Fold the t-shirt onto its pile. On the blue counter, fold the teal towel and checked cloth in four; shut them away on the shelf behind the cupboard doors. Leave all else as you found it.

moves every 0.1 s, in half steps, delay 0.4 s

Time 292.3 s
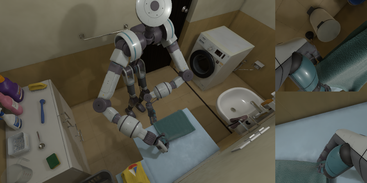C555 R587797337556562555533544416000t518545653i526564654m506563656e449747392 L567815387524486404496401513077t521491653i530393654m506393655e639754489

L498486501
L493492511
L490494519
L490494519
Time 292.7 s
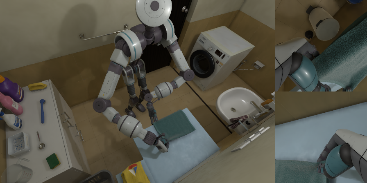C555 R587797337556562555533544416000t518545653i526564654m506563656e449747392 L568811385524486404496401513077t521491653i530393654m506393655e641752488

L491494516
L492494514
L494494513
L495494510
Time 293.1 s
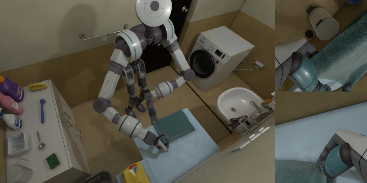C555 R587797337556562555533544416000t518545653i526564654m506563656e449747392 L567808386524486404496401513077t521491653i530393654m506393655e642752489

L497488508
L497484503e504492494
L500480500e505488492
L499482498
